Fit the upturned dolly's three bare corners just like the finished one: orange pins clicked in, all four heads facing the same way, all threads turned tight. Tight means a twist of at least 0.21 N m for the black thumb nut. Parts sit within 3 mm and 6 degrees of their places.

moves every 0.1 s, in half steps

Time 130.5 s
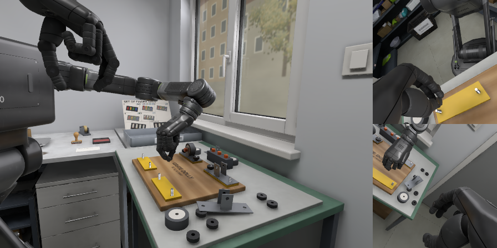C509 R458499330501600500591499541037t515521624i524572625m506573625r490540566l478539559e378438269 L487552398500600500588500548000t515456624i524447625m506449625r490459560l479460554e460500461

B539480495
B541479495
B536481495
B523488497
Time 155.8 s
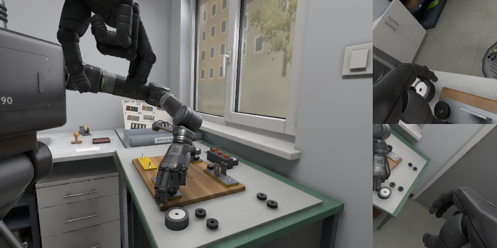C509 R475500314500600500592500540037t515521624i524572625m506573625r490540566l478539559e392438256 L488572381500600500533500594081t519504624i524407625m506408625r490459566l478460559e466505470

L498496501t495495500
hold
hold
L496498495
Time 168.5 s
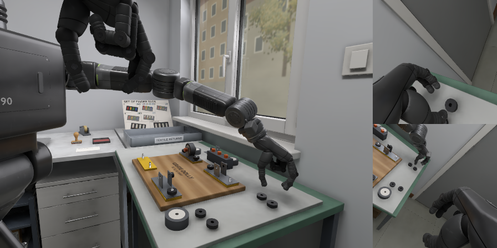C509 R474500314500600500592500540037t515521624i524572625m506573625r490540566l478539559e392439256 L563565383499600500402499521040t515480625i524425625m507426625r490460566l479461560e480495436

L498540501500498497500
L498552501
L497550500
L498544501
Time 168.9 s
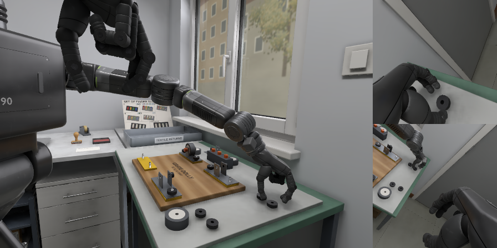C509 R474500314500600500592500540037t515521624i524572625m506573625r490540566l478539559e392439256 L563576383500600500402500520040t515480625i524425625m507426625r490460566l479461560e479500433

L498534501
L498518501
hold
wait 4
L497498503
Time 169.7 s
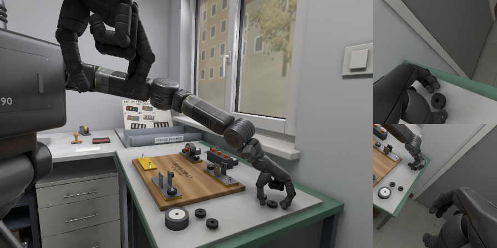C509 R474500314500600500592500540037t515521624i524572625m506573625r490540566l478539559e392439256 L563580383500600500402500520040t515480625i524425625m507426625r490460566l479461560e479504432

hold
hold
hold
Lt500494500i500505500m500505500
hold
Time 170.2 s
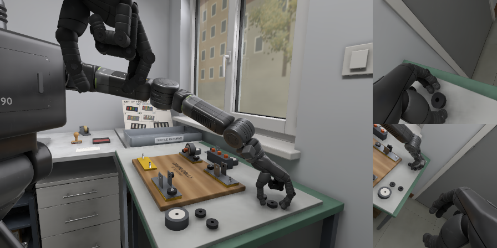C509 R474500314500600500592500540037t515521624i524572625m506573625r490540566l478539559e392439256 L563580384500600500402500520035t515478625i524428625m507428625r490460566l479461560e479504432

Lm500505500
Lt500495500i500505500m500505500
Lt500495500m500505500
Lt500495500i500505500m500505500
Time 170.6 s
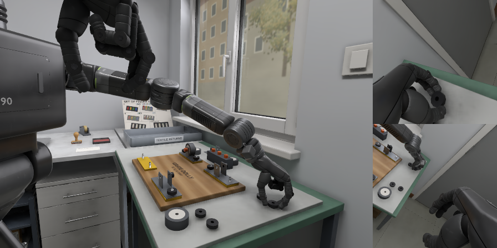C509 R474500314500600500592500540037t515521624i524572625m506573625r490540566l478539559e392439256 L563580384500600500402500520025t516473625i524433625m507434626r490460566l479461560e479504432

Lt499500500i500505500m500501500
Lt500496499i500501500m500502499
Lt501488497i499503499m499505498r500500498l500499498
Lt502481495i499505498m499508497r500500497l500500497
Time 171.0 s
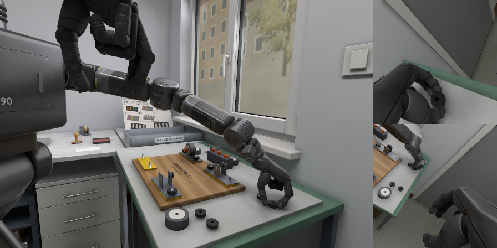C509 R474500314500600500592500540037t515521624i524572625m506573625r490540566l478539559e392439256 L563580384500600500402500520023t515472625i524434626m506434625r490460565l479461559e479504432

Lt502481495i499507498l501500497
Li499509498m500510497r500500497l501500497
L498496501t501483495r500500497
L498494501m500510496l500500498
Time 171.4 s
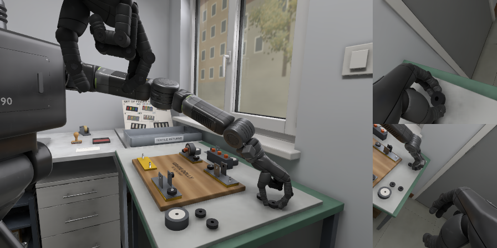C509 R474500314500600500592500540037t515521624i524572625m506573625r490540566l478539559e392439256 L563580384500600500402500520021t516471625i524435626m506434626r490460561l479461555e479504432

L497484503r500500497l500500498
L497472503e504478507
L491456508500488500500r500499497l500499498e503462516
L479444518500470500500e504448529
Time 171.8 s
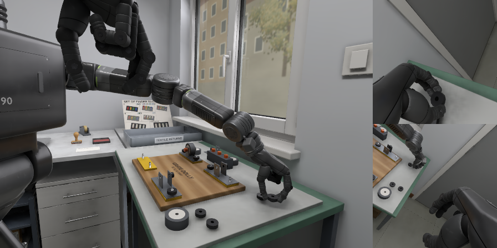C509 R475500314500600500592500540037t515521624i524572625m506573625r490540566l478539559e392438256 L562574385500600500401500514021t516471625i524435626m506435625r491460558l479460553e479499434

L466438534500456500500e500442543
L454444545500448500500r499499499l500499499e495446546
L444456554500442500500e493454543
L433474563500438500500
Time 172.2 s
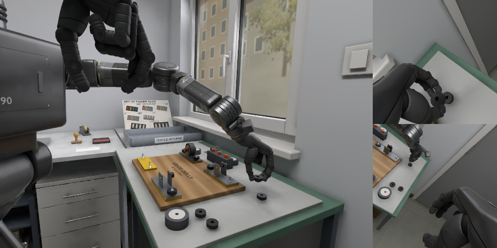C509 R474500314500600500592500540037t515521624i524572625m506573625r490540566l478539559e392438256 L552563394501600500403501476021t516471625i524435626m506435625r490459557l478459552e479488444

L430492569501438502500r500499499l500499499
L431506567500440503500
L442512558500448503500
L456514544501460502500e496500514
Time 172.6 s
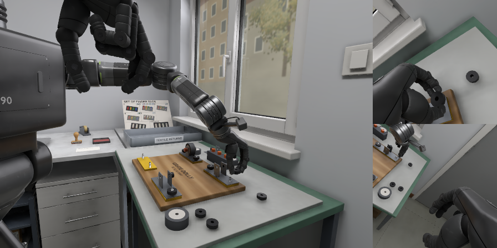C509 R474500314500600500592500540037t515521624i524572625m506573625r490540566l478539559e392438256 L540565407501600500420501441021t516471625i524435626m506435625r490458556l478458551e477486452

L471512528501474502500
hold
hold
hold
hold
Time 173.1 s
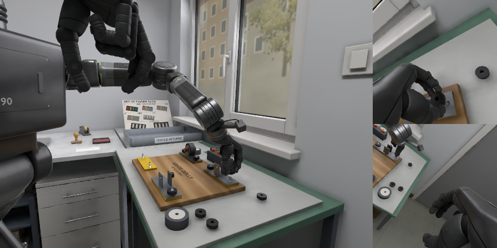C509 R474500314500600500592500540037t515521624i524572625m506573625r490540566l478539559e392439256 L538566409500600500424501434021t516471625i524435626m506435625r490458556l478458551e476486453

hold
L497498500
hold
L499498498
hold
Lt500483494i499508497r500499499
hold
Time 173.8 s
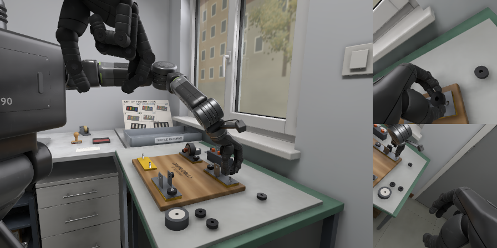C509 R474500314500600500592500540037t515521624i524572625m506573625r490540566l478539559e392439256 L538566409500600500424500435021t516471625i524435625m506435625r490458556l478458551e477486452

L497502500
L496510501500500497500
L494514500499500496500
L496514501
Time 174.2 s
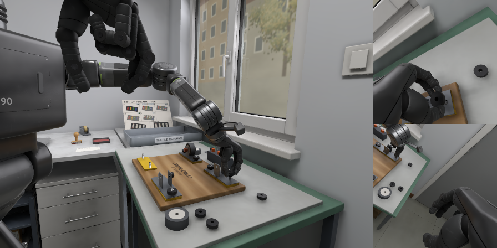C509 R474500314500600500592500540037t515521624i524572625m506573625r490540566l478539559e392439256 L537568409502600500424501435021t515471624i524436625m506435625r490457556l478458551e477487452

L498516501
L498520501
L498516501502516499500
L498508501500544500500
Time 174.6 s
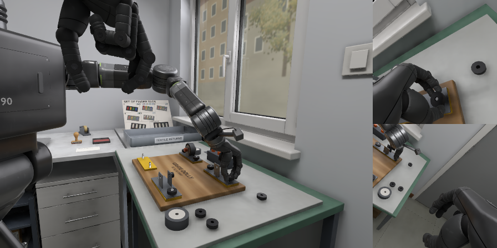C509 R474500314500600500592500540037t515521624i524572625m506573625r490540566l478539559e392439256 L537572409502600500422502437021t515471624i524436625m506435625r490457556l478458551e476490453

L497502503500564500500e482486547
L497502503500572500500
L497502503500558500500
L497502503499532498500
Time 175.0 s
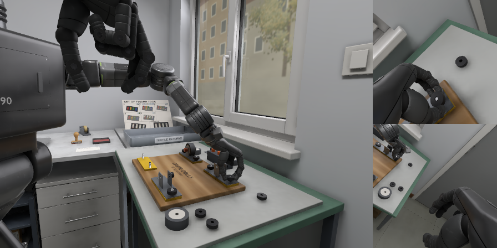C509 R474500314500600500592500540037t515521624i524572625m506573625r490540566l478539559e392438256 L537572409502600499403502477021t516471624i524435625m506435625r490457556l478458551e473487462

hold
hold
L498500501t500487497i499506499m500506498
Lt500495499i500502499m500502499
Lt500501500i500499500m500499500
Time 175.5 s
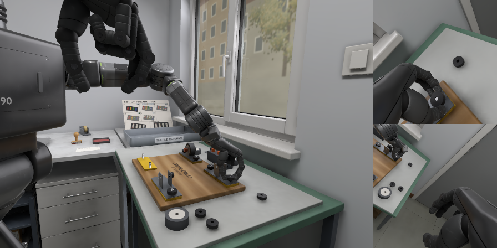C509 R474500314500600500592500540037t515521624i524572625m506573625r490540566l478539559e392438256 L537572409503600499402503481023t516472624i524435625m506434625r490457556l478458551e472487463

L501500502501500502500t500501500i500499500m500499500
L504500502t500502500i500498500m500498500
L508500503t500502500i500498500m500498500
L511500504498500501500t500505500i500494500m500494500r500501502l500501501
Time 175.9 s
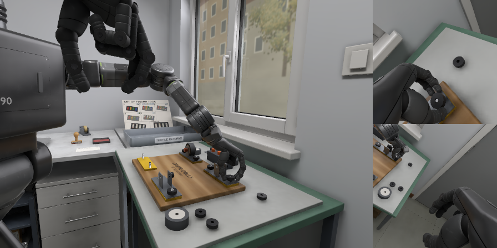C509 R474500314500600500592500540037t515521624i524572625m506573625r490540566l478539559e392438256 L538572409502600499402502481030t516477625i524432625m506432625r490457556l478458551e472487463

L512500505t499510499i500489500m500489500
L512500505501500502500t499516499i500484500m500485500r500501505l501502505
L514500504501500502500t499521498i500482500m500483500r500501504l501501503
L511500501t499520498i500485500m500485500r500501507l501501506
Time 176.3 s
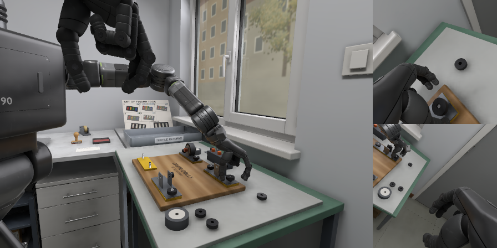C509 R475500314500600500592500540037t515521624i524572625m506573625r490540566l478539559e392438256 L541572410500600500402500481068t515497624i524413625m506414625r490459561l479460555e473488462

L510500502t500508500
L504498502501500502500t500499501m500496500r500501504l500501504
Lr500500502
L500496500500500500500t500497501
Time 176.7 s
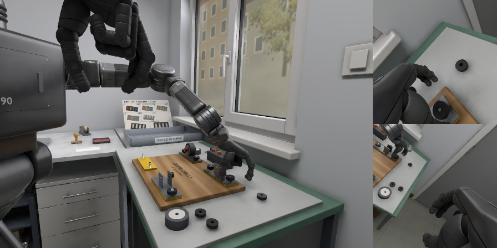C509 R474500314500600500592500540037t515521624i524572625m506573625r490540566l478539559e392438256 L542573410499600500402499481077t515500624i524408625m506408625r490460566l478461559e473488461

hold
hold
L504496502
L510496505500500497500
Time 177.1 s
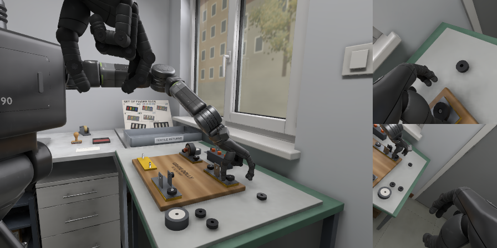C509 R474500314500600500592500540037t515521624i524572625m506573625r490540566l478539559e392438256 L543572410500600500402500481077t515499625i524408625m506408625r490460566l478461559e473488461

L513496518e500494500
L516496531t500499500
L527496532500500500500t499496500
L537496518t499493500
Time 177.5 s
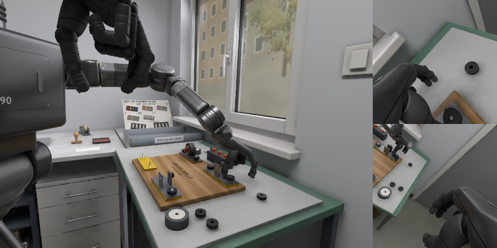C509 R474500314500600500592500540037t515521624i524572625m506573625r490540566l478539559e392438256 L547572415500600500402500482082t513504624i524408625m506408625r490460566l478461559e473488461

L540496494t500491501
L532496473t503492501
L513496457t504494501
L492496454t507497501
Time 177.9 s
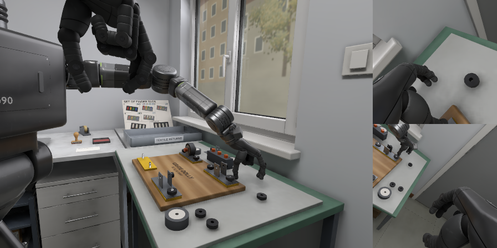C509 R475500315500600500592500540037t515521624i524572625m506573625r490540566l478539559e392438256 L553572410500600500402500482069t511492624i524408625m506408625r490460566l478461559e475489456

L471498464t507502500
L457498481t506506500e498488507
L456500507t503509500
L465500527t499510499
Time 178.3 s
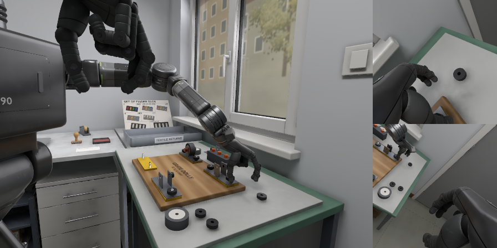C509 R474500314500600500592500540037t515521624i524572625m506573625r490540566l478539559e392438256 L546572408501600500402501482073t521495625i524408625m506408625r490460566l478461559e475488456

L484500540t496508499
L504498544t493505499
L523498536t491501500
L540496521t490497500
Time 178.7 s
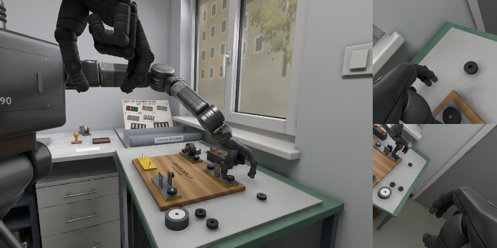C509 R474500314500600500592500540037t515521624i524572625m506573625r490540566l478539559e392438256 L547572415500600500402500481084t514506623i524408625m506408625r490460566l478461559e473488461

L543496497t494493500
L533498474t499493501
L513498460t503494501
L493496456t507496501e511496472
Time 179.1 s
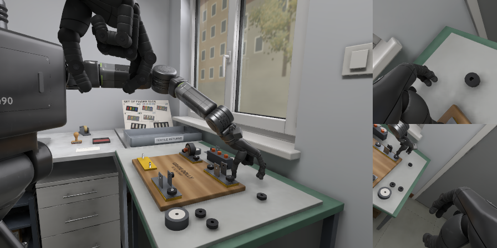C509 R475500315500600500592500540037t515521624i524572625m506573625r490540566l478539559e392438256 L553572411500600500402500482072t505494624i524408625m506408625r490460566l478461559e475490456

L472496461t511499501e504490489
L458498476t512506501e497492508
L452500502t509512500e491490523
L461502525t503516499e486492533
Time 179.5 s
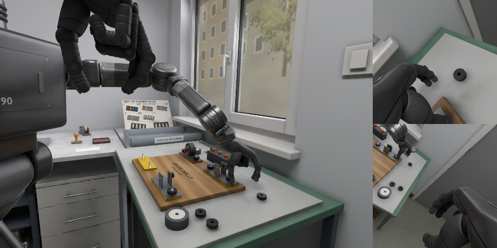C509 R474500314500600500592500540037t515521624i524572625m506573625r490540566l478539559e392438256 L546572408501600500402501482070t522493625i524408625m506408625r490460566l478461559e475487456

L483500541t498513499
L504500544t494509499
L523500536t492504500
L537498518t491498500
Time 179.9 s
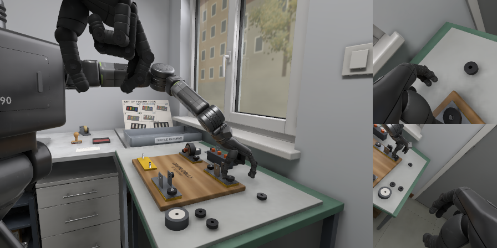C509 R474500314500600500592500540037t515521624i524572625m506573625r490540566l478539559e392438256 L547572415500600500402500482087t517510623i524408625m506408625r490460566l478461559e473487461

L541496496t493493501
L534496476t498491501
L516496460t503491501
L494496453t508492501
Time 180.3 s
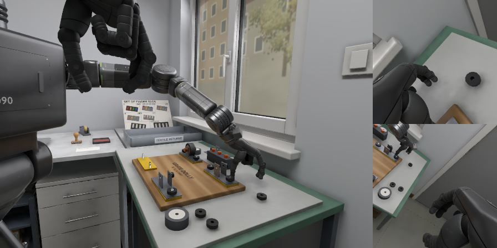C509 R475500315500600500592500540037t515521624i524572625m506573625r490540566l478539559e392438256 L553572412500600501402500482075t501498622i524408625m506408625r490460566l478461559e475489456

L473496460t514495502e505492488
L457498471t518502502e500488503
L452502496t515511501
L456504517t509519500
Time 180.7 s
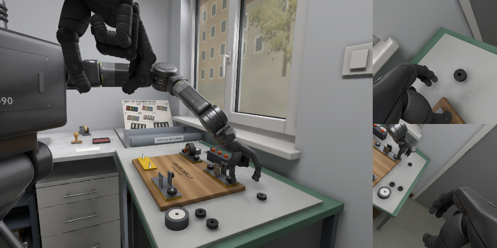C509 R475500314500600500592500540037t515521624i524572625m506573625r490540566l478539559e392438256 L546572407501600500402501482067t524489625i524408625m506408625r490460566l478461559e475487456

L469500522t500518499
L478500511t496513499
L489498502t493505500
Lt493498500
